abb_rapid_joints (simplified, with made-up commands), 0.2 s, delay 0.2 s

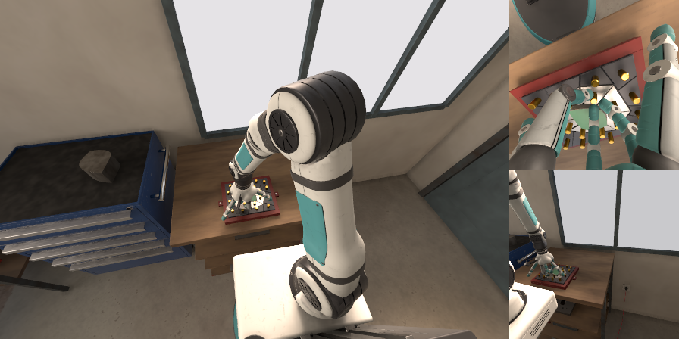R joints -23 21 131 0 28 7, 418 157 56, 0 0 -100, 96 28 0, 16, tips 0 -16 146, 108 -35 134, 9 13 147, -10 13 146, -107 -35 134. Torso joints 725. Base. Camera 17 176 804, 61 -10 -79, -16 -99 0
MoveAbsJ [-23.4,21.1,130.7,0.3,28.0,7.2], v10, fine, tool0;
g_MoveTo 15.8;
Set_thumb [0.0,-15.8,146.1];
Set_index [107.8,-35.0,133.7];
Set_middle [9.4,12.9,147.1];
Set_ring [-9.6,12.6,146.3];
Set_little [-106.9,-34.9,133.8];
Set_torso [724.6];
Set_base [0.0,0.0,0.0];

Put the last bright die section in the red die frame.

MoveAbsJ [-21.0,12.0,131.1,0.2,36.8,4.7], v300, fine, tool0;
g_MoveTo 15.9;
Set_thumb [0.0,-16.2,145.9];
Set_index [112.6,-36.9,130.0];
Set_middle [9.8,13.8,146.4];
Set_ring [-9.8,12.7,146.2];
Set_little [-113.0,-36.5,129.0];
Set_base [0.0,0.1,0.0];
